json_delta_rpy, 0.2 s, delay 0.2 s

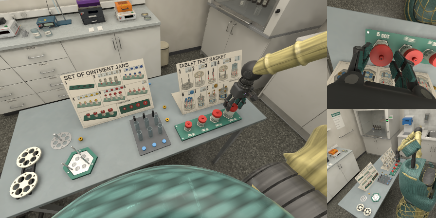R 488 -565 978, 0 0 -100, 11 99 0, 60. Base. Head -20 51. Camera 121 -26 1602, 59 -21 -78, -34 -94 0

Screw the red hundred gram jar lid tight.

{"arm": {"position": {"x": -0.5, "y": 1.2, "z": 0.0}, "rotation": {"roll": 0.2, "pitch": 0.1, "yaw": 0.1}, "grip": 0.42}}
